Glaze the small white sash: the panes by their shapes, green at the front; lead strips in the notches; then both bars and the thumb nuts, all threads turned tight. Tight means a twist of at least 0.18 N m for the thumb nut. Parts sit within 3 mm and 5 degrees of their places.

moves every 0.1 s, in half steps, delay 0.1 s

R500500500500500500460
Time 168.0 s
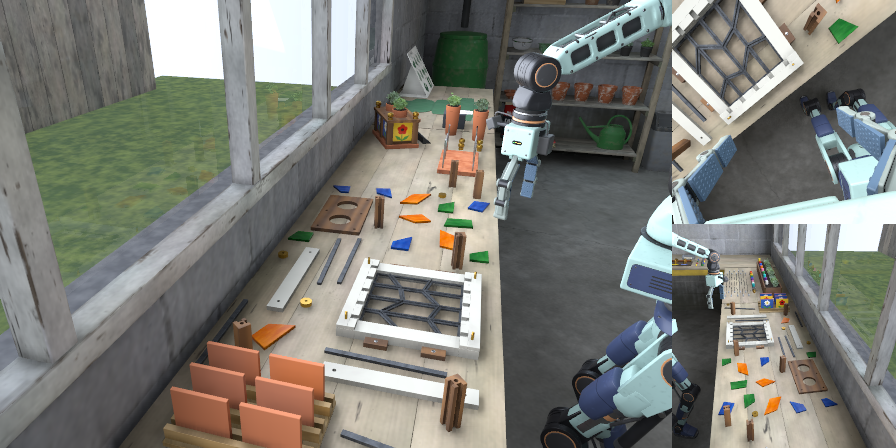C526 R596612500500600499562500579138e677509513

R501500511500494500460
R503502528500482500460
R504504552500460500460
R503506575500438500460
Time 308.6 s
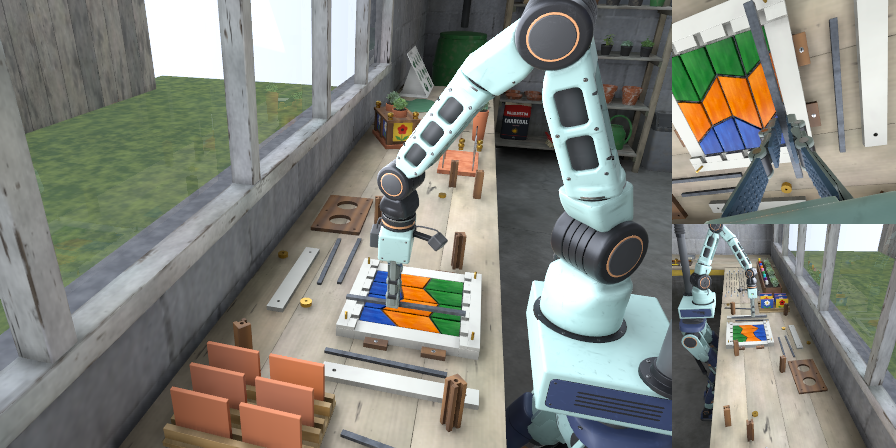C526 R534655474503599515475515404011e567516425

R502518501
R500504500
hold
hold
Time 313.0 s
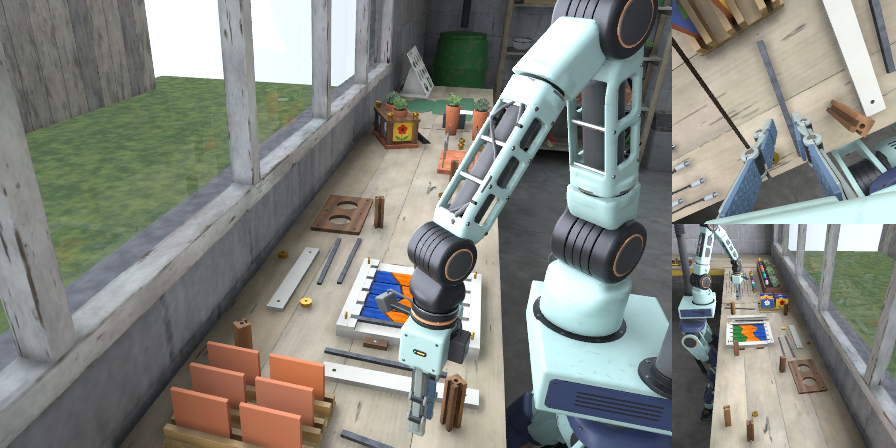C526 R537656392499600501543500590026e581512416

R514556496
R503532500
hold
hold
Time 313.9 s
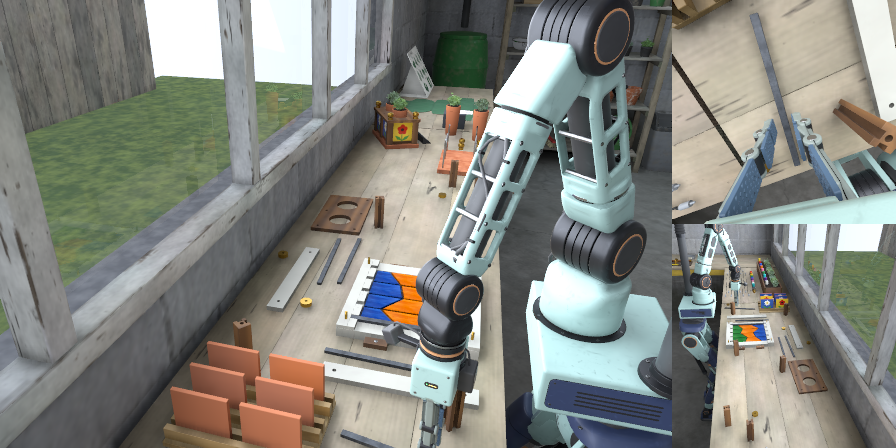C526 R539664392500600500541500591026e574516412

R501524498
R501528498
R498524499
R498518499
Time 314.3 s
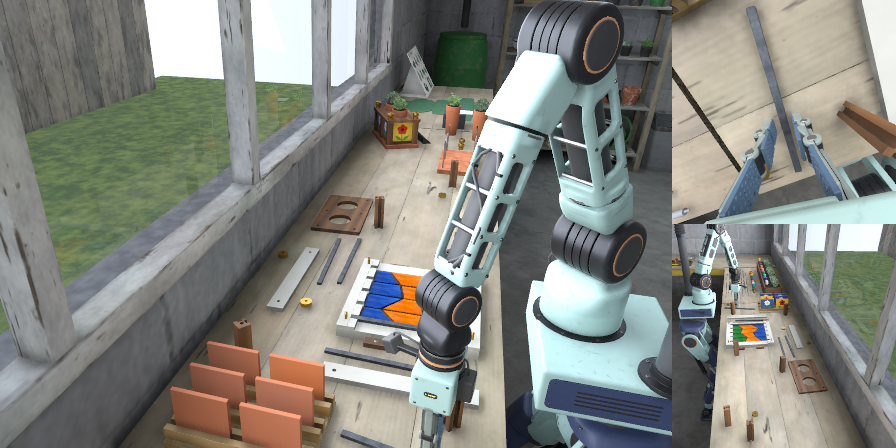C526 R539669391500600500541500591026e569519409

R500512500
R500506500
hold
hold
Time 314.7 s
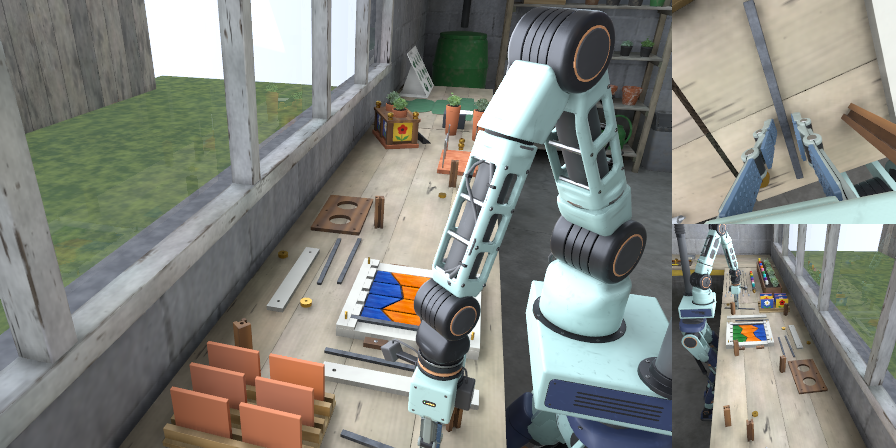C526 R539672391500600500541500591026e568520408

R500500500500500500474
hold
hold
hold
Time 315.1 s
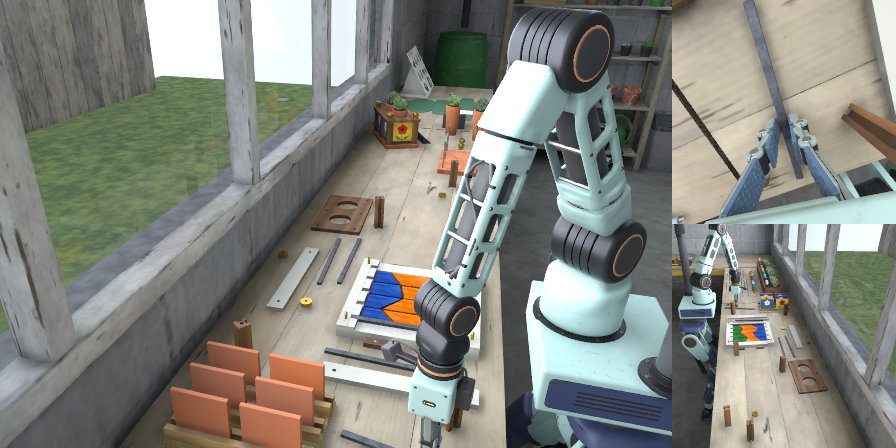C526 R539672391500600500541500591012e568520408

hold
hold
hold
R500494500
R499480502
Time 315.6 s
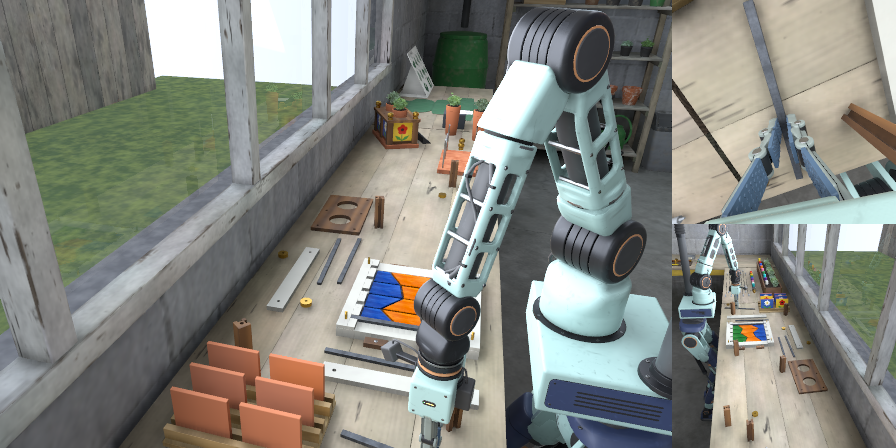C526 R539672391500600500541500591011e568519408

R491444505
R481408510
R467390515502498501500
R454388522
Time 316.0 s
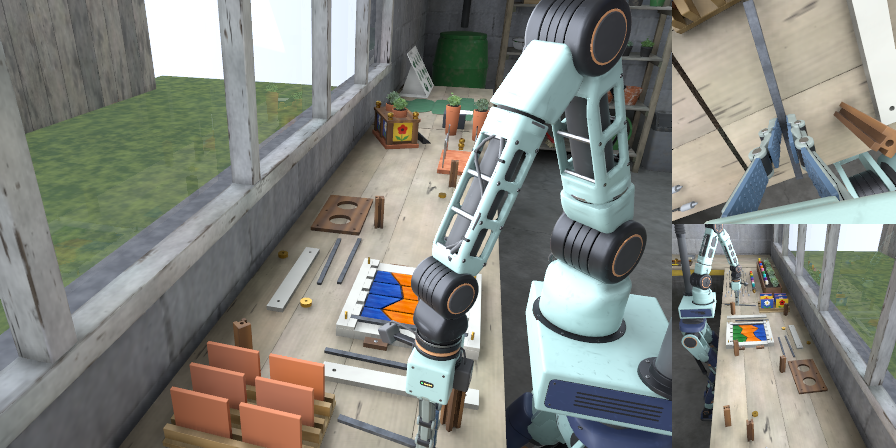C526 R536658393500600500541500591011e580512417

R443402531500498500500
R432416542500498500500
R421444559502498501500
R415474575502496501500
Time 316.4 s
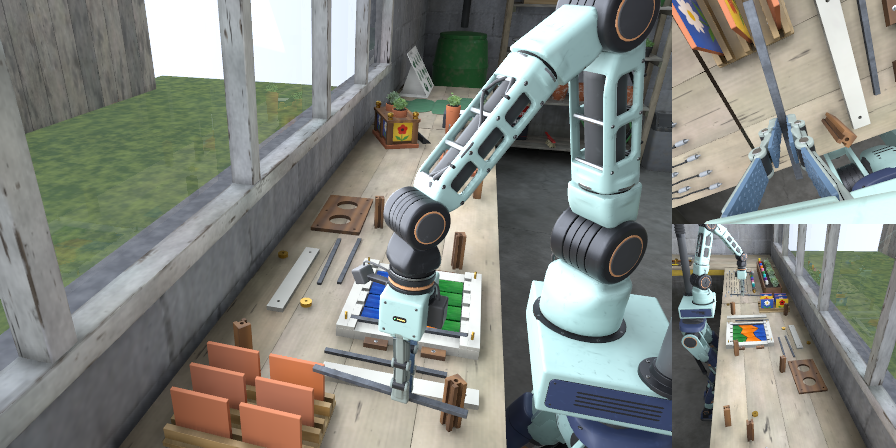C526 R523637400500600500539500592011e585510424

R419490589
R430490598500496503500
R447488606500496503500
R463488612502496501500
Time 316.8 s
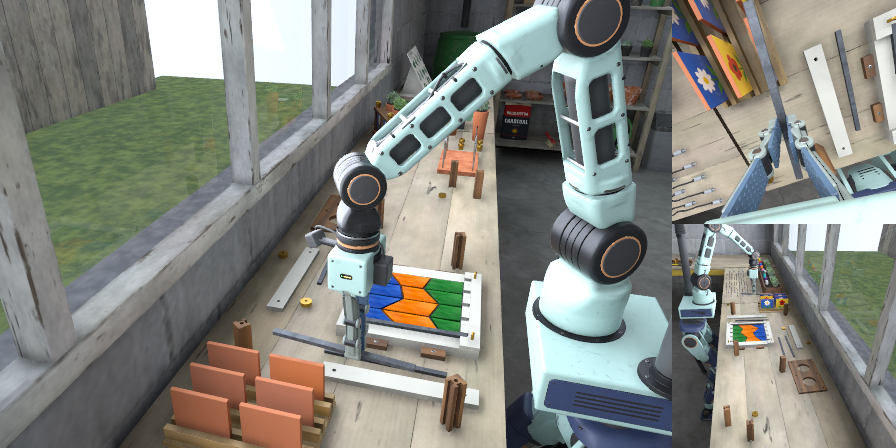C526 R507635420501600499536500593011e577512427

R479490617502496501500
R495494620502494501500
R515504618502494501500
R533512615502496501500
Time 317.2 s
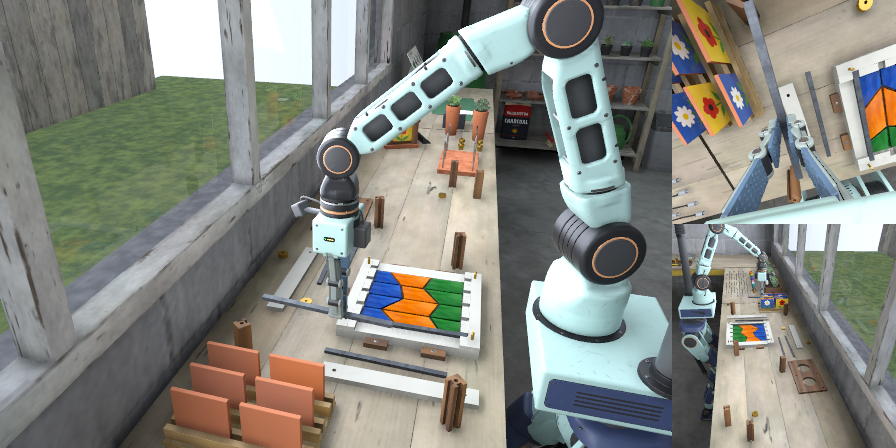C526 R503634446500600499533501595011e575513434

R549516607502496501500
R564514599503496500500
R579516590503496500500
R587516579502496501500
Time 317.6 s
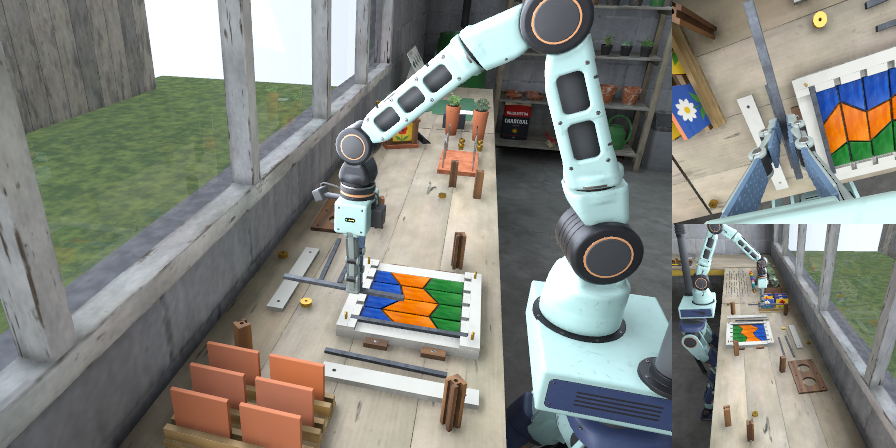C526 R515637468500600500529500596011e579512440

R598516567500496500500
R605518555501496498500
R604532541
R600548530501498498500
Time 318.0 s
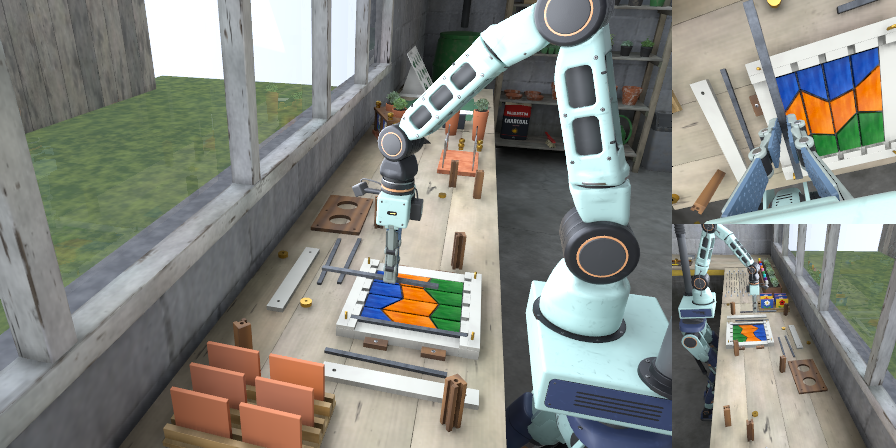C526 R536642482499600500526500596011e587510443

R573564518
R545574508
R519562502
R504538501
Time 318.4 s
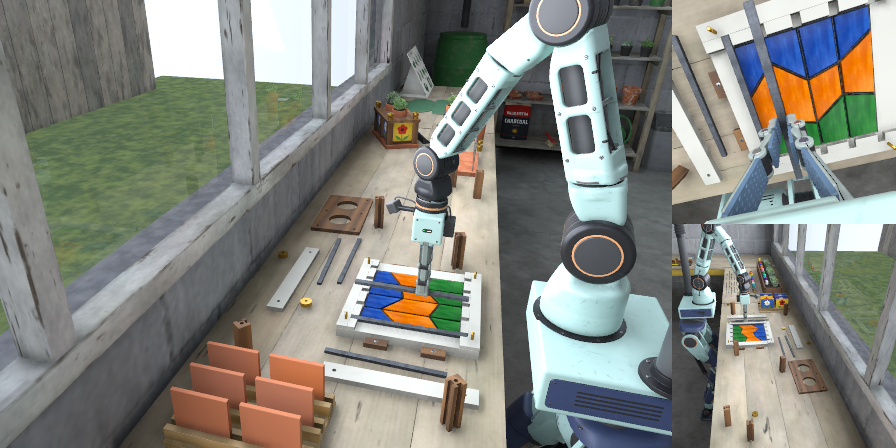C526 R550656486500600500526500597011e580512449

R500516500
R498504499
hold
hold
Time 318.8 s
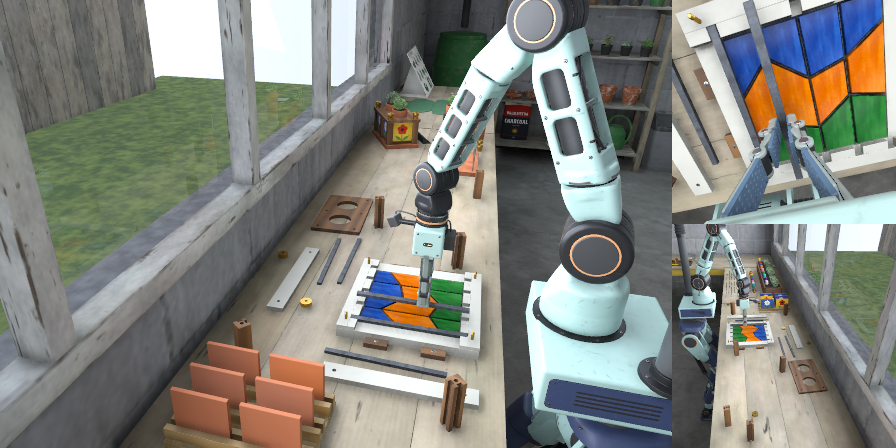C526 R551660486500600500526500597011e578513450

R501506498
R501514498
R501518498
R500516500
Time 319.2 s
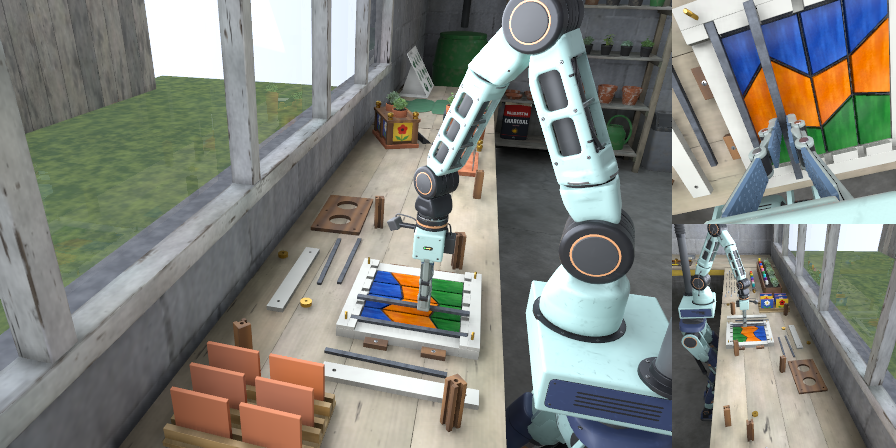C526 R551662485500600500526500597011e576514452

R500512500
R500510500
R500510500
R500510500
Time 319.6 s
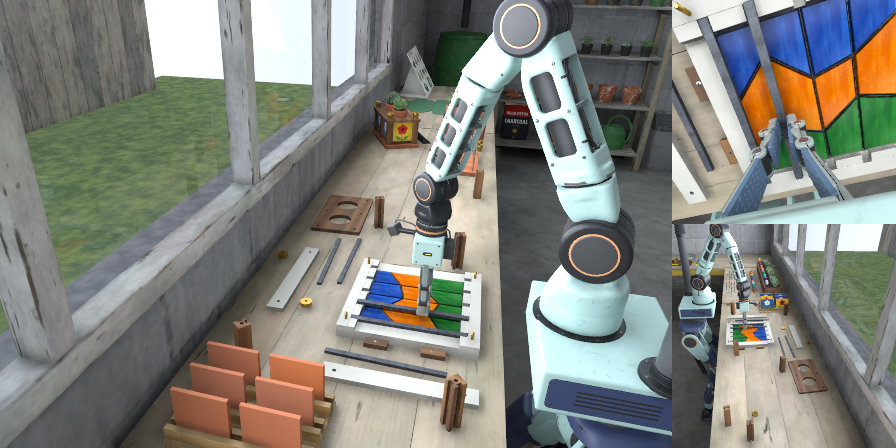C526 R551665485500600500526500597011e574516454

hold
hold
hold
R500500500500498500514
hold
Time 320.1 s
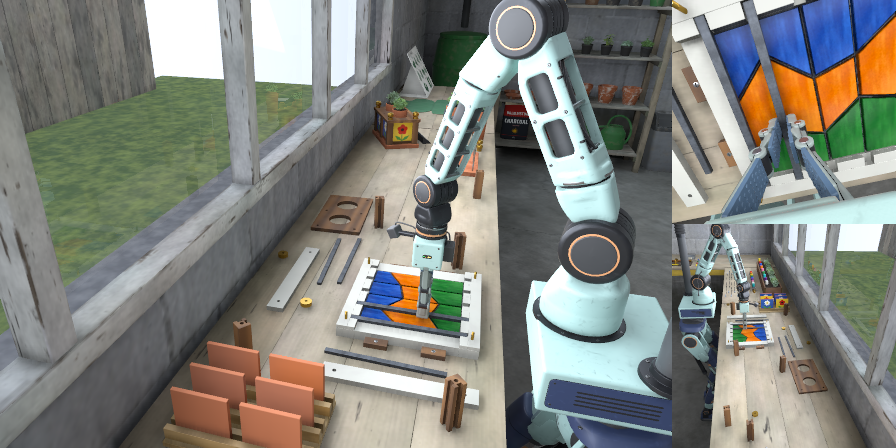C526 R551666485500600500526500597011e573516455

hold
hold
hold
R500492500
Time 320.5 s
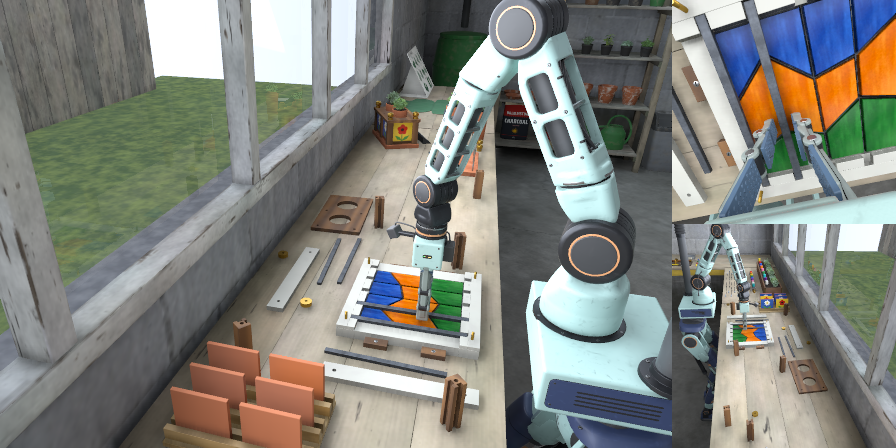C526 R551666485500600500525500597026e573516455

R498480496
R490448481500502500500
R479422462
R460440429500502500500
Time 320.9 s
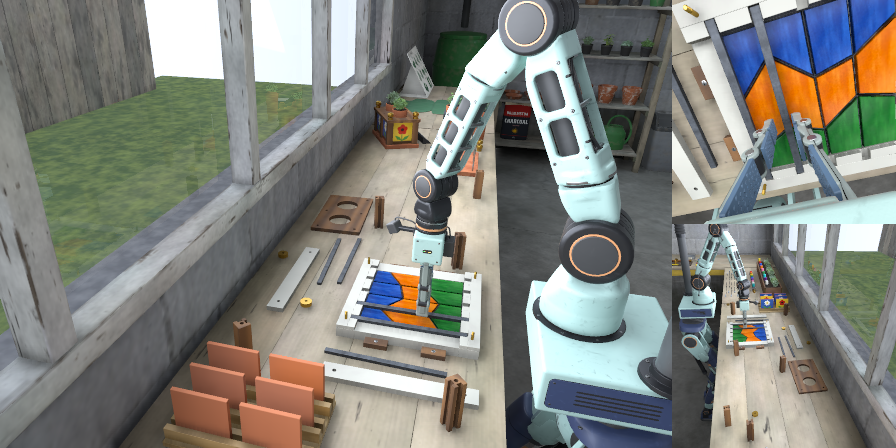C526 R549658483500600500526500597026e581511446

R446476402500504500500
R440498387
R446506386500504500500
R459528405
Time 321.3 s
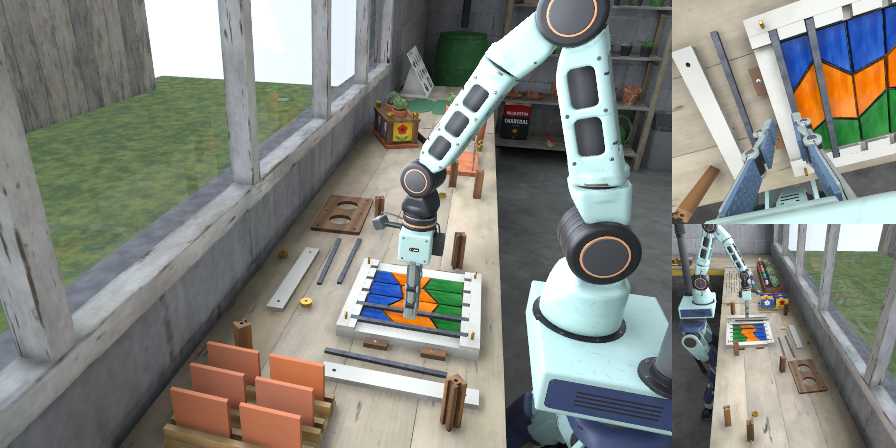C526 R538653462500600501528499596026e582510437

R471550432497502500500
R482552465
R495540488
R501520498
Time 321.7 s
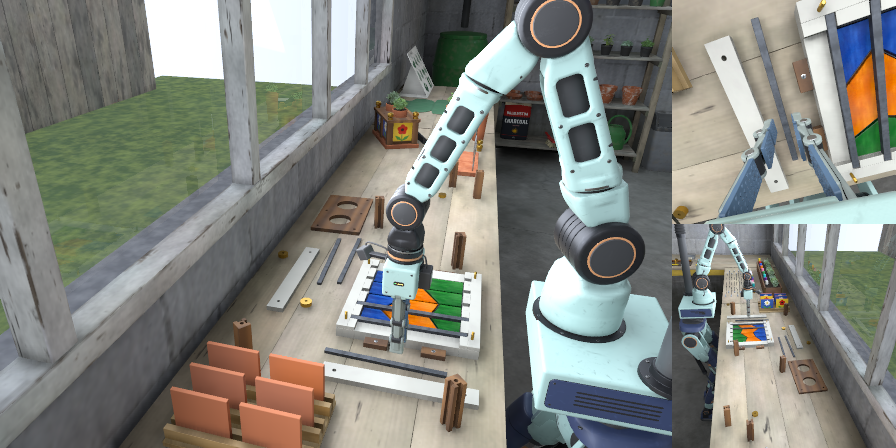C526 R532662449501600501529499596026e571514436

R502506501
hold
hold
R500506500
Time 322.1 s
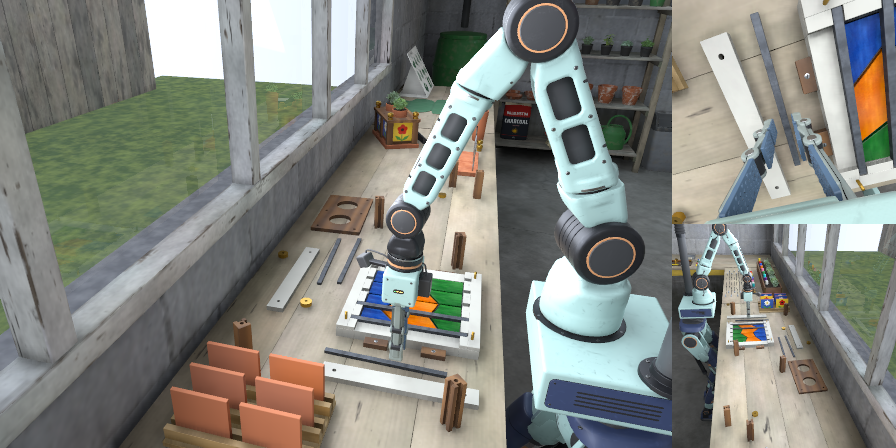C526 R533664449500600500529500596026e570515436

R500512500
R500522500
R499528502
R499528502
